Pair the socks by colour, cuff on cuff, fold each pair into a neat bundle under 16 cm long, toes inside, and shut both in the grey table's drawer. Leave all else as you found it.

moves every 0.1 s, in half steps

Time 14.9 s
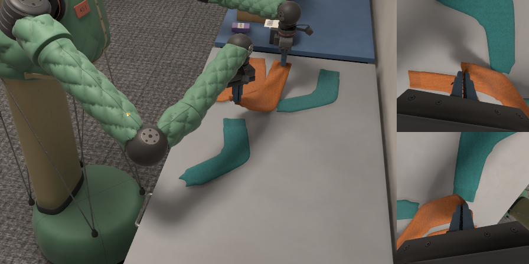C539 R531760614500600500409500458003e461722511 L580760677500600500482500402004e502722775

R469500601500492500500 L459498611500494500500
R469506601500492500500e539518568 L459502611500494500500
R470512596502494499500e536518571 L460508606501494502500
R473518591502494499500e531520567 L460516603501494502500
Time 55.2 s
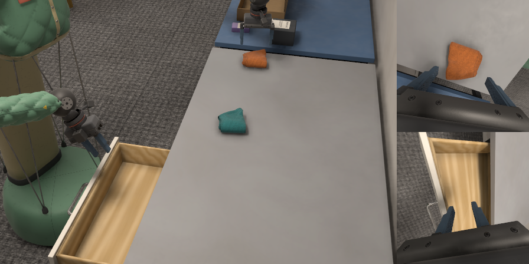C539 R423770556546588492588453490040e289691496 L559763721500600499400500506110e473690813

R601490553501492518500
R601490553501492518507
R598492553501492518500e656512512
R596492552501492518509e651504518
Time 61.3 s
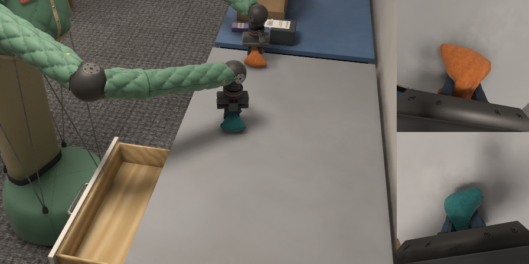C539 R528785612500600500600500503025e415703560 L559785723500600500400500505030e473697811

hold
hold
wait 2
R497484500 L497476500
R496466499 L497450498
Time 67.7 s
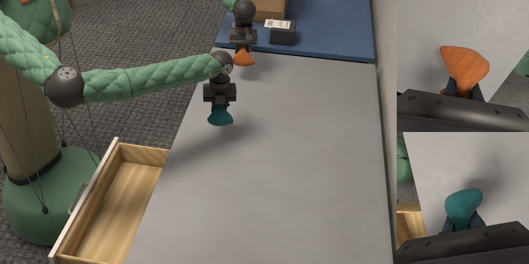C539 R514767597500600500600500501022e403694541 L541766692500600501400500506022e478697803

R441488441500506500500 L440496403500504500500
R441490439500504500500 L440496403500504500500e530530430
R441494439500504500500 L440496403500504500500
R439496437500506500500 L439496402500504500500
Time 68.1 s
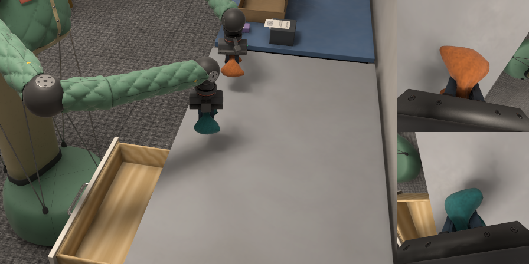C539 R503766584501600500600499498022e392693529 L529766672500600501400500509022e484703791

R439496437502506501500 L440496403500504500500
R441496439502506501500e452500464 L440496403
R441498439500506500500e454496465 L440496403498504499500
R443498440500506500500 L441496406
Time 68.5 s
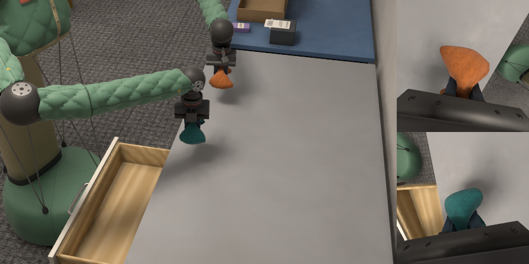C539 R491766571501600500600499494022e379692519 L518766651501600500401501511022e488709777

R439498437500506500500 L439496402500504500500
R439496437500506500500 L440496403500504500500
R438498436499506502500 L439496402499504502500e514524398
R439498437500506500500 L440496403500504500500
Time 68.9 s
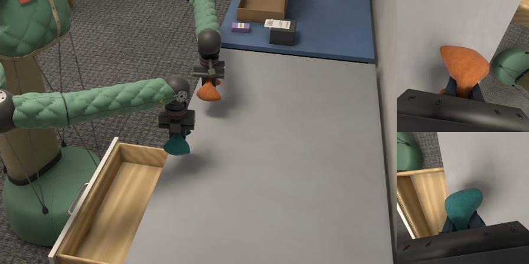C539 R480766558500600500599500490022e365691510 L506766631500600500401500514022e491715759

R441498439500506500500 L440494400500504500500
R439500437500506500500e448496476 L439498402500504500500
R441498439 L439496402497504500500
R441496439500506500500 L440496403498504499500
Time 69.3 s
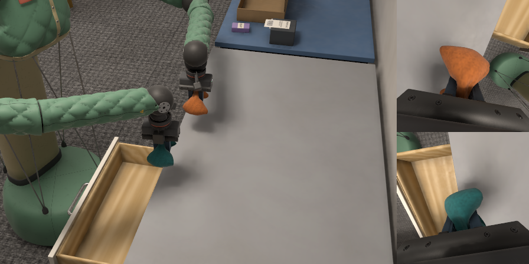C539 R468766545501600500599499486022e351689504 L494766611500600500401500517022e492719739

R443498440500506500500 L442494404498504499500
R441498439500506500500 L440494403500504500500e491510388
R441498441500506500500 L441498406500504500500
R443498440499506502500 L439498407500504500500
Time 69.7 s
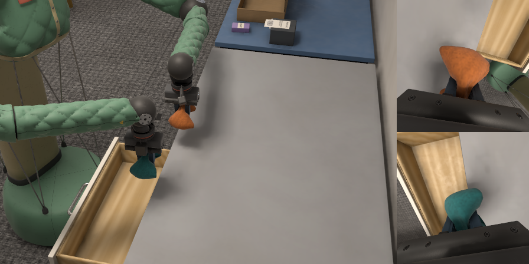C539 R456767532501600500598499481022e337689499 L482766590500600501402500519022e491721719

R441498439499506502500e451496489 L435496409497504500500
R443496443500506500500e453492490 L433496415498504499500
R441494441e450492490 L421498421
R441496441500502500500e450496493 L415498427500502500500
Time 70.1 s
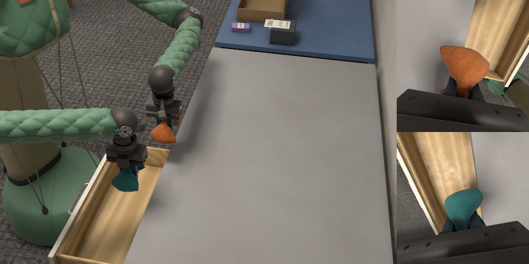C539 R445767519500600500598500478022e324686496 L468766572500600500402500521022e487723699

R443500440e452498494 L409500435
R446504442e458498496 L408502439
R449514447 L405512444
R457524458 L415520449
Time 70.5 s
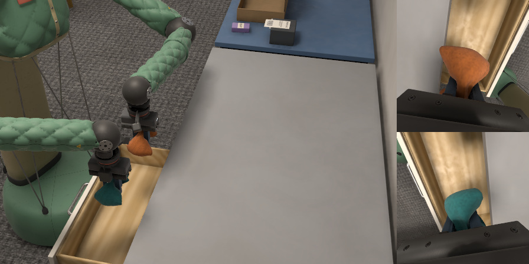C539 R434769507500600500598500478022e312685494 L449768559500600500402500522022e480726683

R470536473 L436538465
R488536489 L469546482
R497524500 L490534497
L496512502
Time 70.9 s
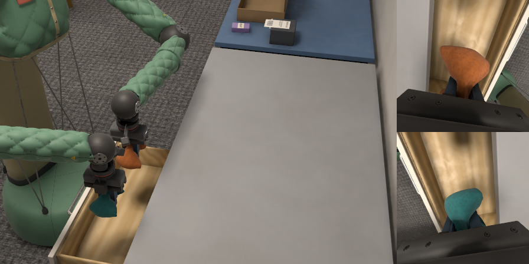C539 R432776504500600500598500478022e309687495 L443776555500600501402500522022e474731677

hold
L499494502
hold
R499496502
R500496503 L502496504
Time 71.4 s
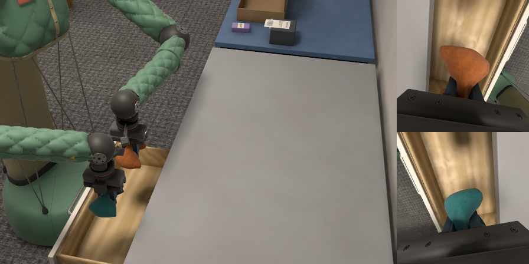C539 R431776504500600500598500478022e309687495 L443776555500600500402500522022e474731677

R502494504 L504496505
hold
R502496504
hold
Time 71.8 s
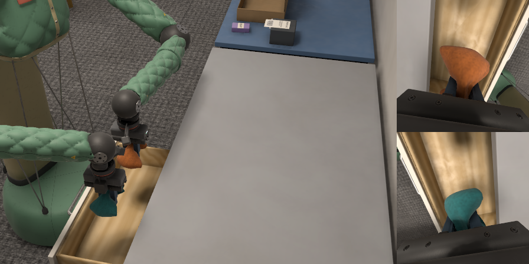C539 R432776504500600500598500478022e309687495 L444776555500600500402500522022e474731678

hold
hold
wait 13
R498524503 L500524503
R498554503 L499554504
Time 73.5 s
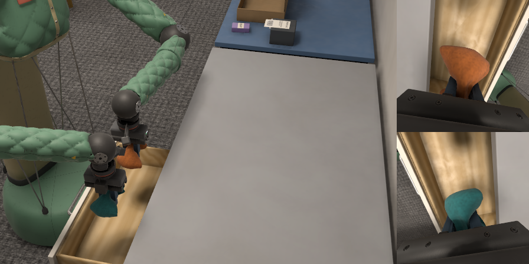C539 R432777504500600500598500478022e310688495 L444777555500600500402500522022e474731678

R499580504e530536507 L499582504e481528498
R502590501e534538511 L499592502e477530498
R500596503 L500598503e472534497
R498596503 L498596503e471536496
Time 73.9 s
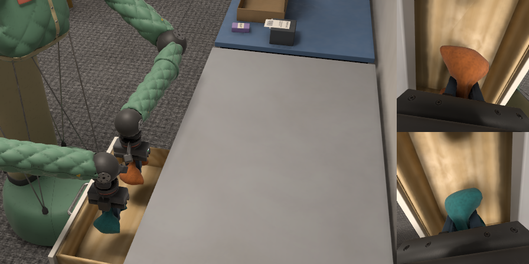C539 R432796504500600500598500478022e314695496 L444796555500600500402500522022e470737679

R499582504 L498586503
R499572502 L500574503
R500554503 L500554503
R500538503498500499525 L499538504498500499525
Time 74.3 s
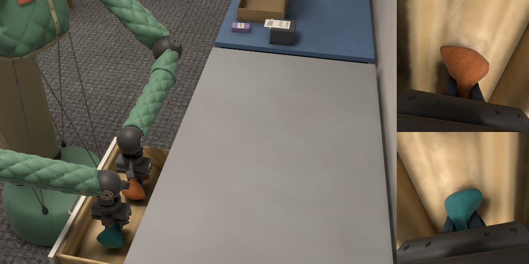C539 R432812504500600500598500478022e317702499 L444812555500600501402500522022e466743679

R499516502 L499516502
R499500502500502500540 L499502502500500500540
R500492503500502500539 L499494502500502500540
R500492503500500500540 L499492502500500500540
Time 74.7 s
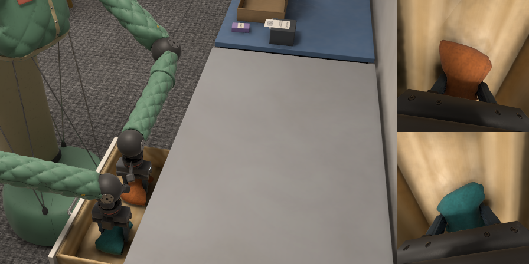C539 R432815504500600500597500478073e318703499 L444815555500600500402500522064e465744679

R500494503500500500527 L499494502500500500536
R499494502500500500500 L499494502
R499494502
hold
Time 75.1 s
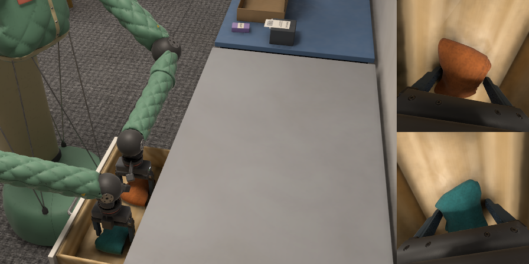C539 R432814504500600500598500478100e317703499 L443814555500600500402500522100e465744679

hold
hold
R500462503 L500452503
R500428503e499472492 L500410503
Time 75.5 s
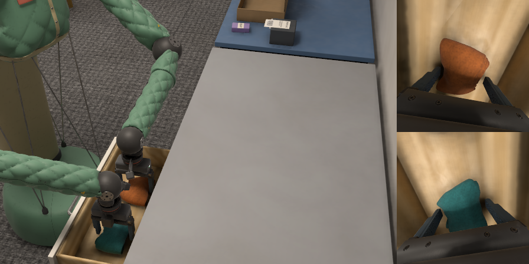C539 R432810504500600500598500478100e317702499 L444809555500600500402500522100e466743680

R499404502 L499384502
R498404503 L498384503e524458485
R498406503 L499382502e525454484
R500408500 L502386501e520456483
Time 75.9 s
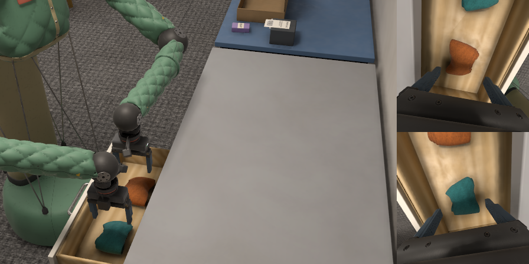C539 R432791504501600500597499478100e313694496 L443786556500600500402500522100e472735679

R500416503 L500396503e516462482
R500428503 L499412502e510468483
R499458502 L499444502e505480486
L499476502
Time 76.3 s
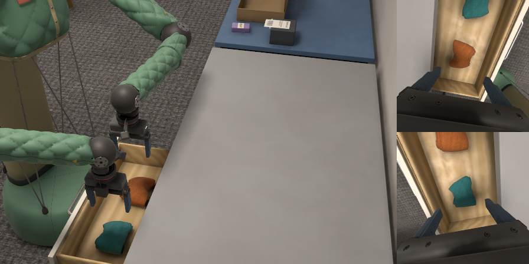C539 R432780504500600500598500478100e310688495 L443771555500600500402500522100e476728677

hold
R500496503
hold
hold
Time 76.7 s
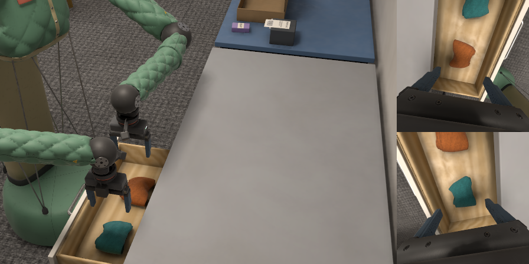C539 R432780504500600500598500478100e310688495 L444771555500600500402500522100e476728677

R498496503 L498498503
R498496503 L498498503
R499496504
hold
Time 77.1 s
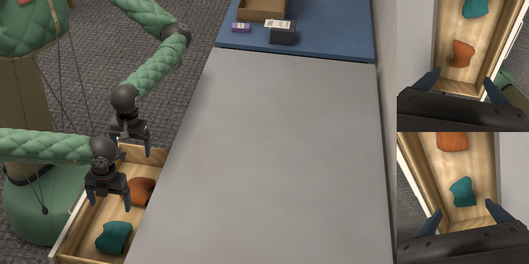C539 R432780504500600500598500478100e310688495 L443771555500600500402500522100e476728677

hold
hold
R473494510498500493475
R444492515495500484460
R417490518494500475460
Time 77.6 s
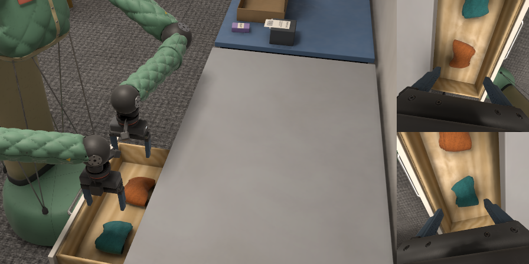C539 R429780505503600499597497478095e303687495 L443771555500600500403500522100e476728677

R409486522493500470460
R405488524493500470463
R406488525493500470460
R405488527493500470460
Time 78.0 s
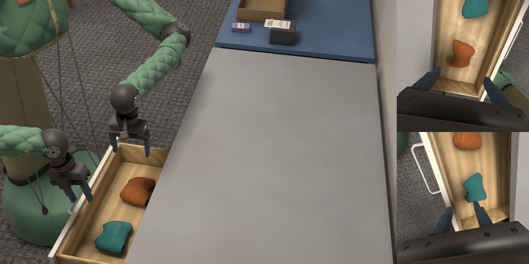C539 R408777510526596494594473479037e275683497 L443771556500600500402500522100e476728677

R406492525491500468463 L500498503
R417514521491500468500
R432542517491500468500
R464572511494500468500
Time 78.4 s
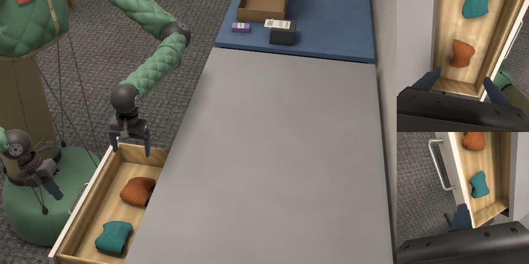C539 R391780513547587488585451481000e253677503 L443771556500600500402500522100e476728677

R493592502493500470500
R518596499495498476500e537548490
R530584497496498485500
R539556494497500490500
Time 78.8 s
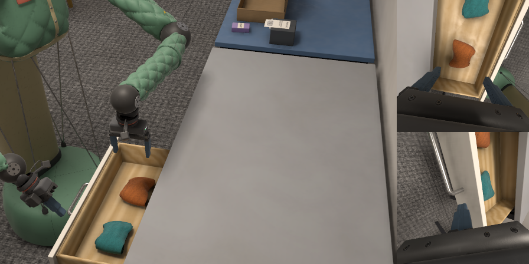C539 R393799513562578486576437483000e256685503 L443771555500600501402500522100e476728677

R545534493
R547510490
R550500490
R562498487
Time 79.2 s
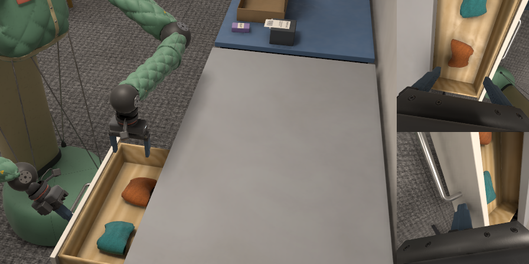C539 R401804511563577486575436483000e263691502 L443771556500600500403500522100e476728677

R578498483
R587498480
R596498479
R600498477
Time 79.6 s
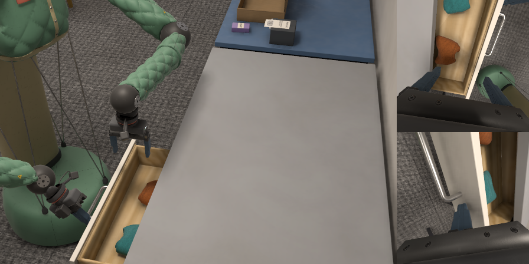C539 R417804507563577486575436483000e276696499 L443771556500600500402500522100e476728677

R601498478e597522487
R600498477
R597498477
R587498480
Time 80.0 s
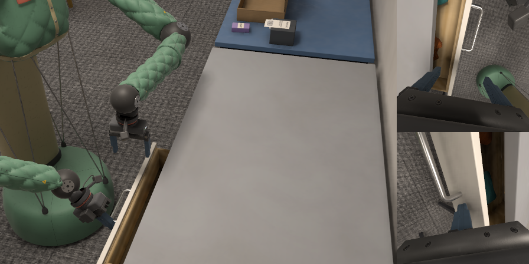C539 R436804503563577486575436483000e292699498 L443771556500600500402500522100e476728677

R578498483
R565498486
R556498489
R544498491
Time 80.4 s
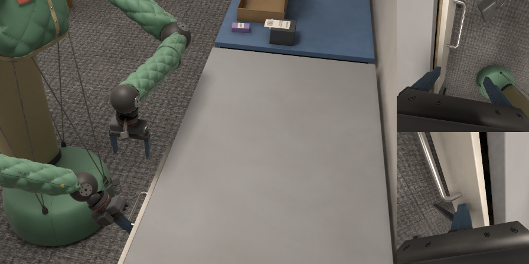C539 R449804500563577486575436483000e304701498 L443771556500600500402500522100e476728677

R535498494
R525498496
R522498497
R520498497
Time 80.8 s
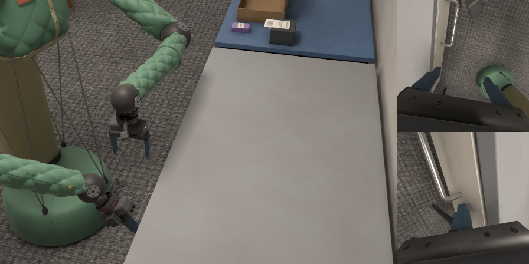C539 R454804499563577486575436483000e308701498 L443771556500600500402500522100e476728677

R517498498
hold
hold
hold
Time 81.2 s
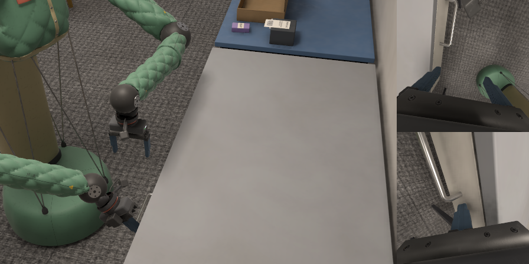C539 R454804499562577486575436483000e309701498 L443771556500600500402500522100e476728677

R486490505
R462480511498500499513
R431468519
R416454522500500500540
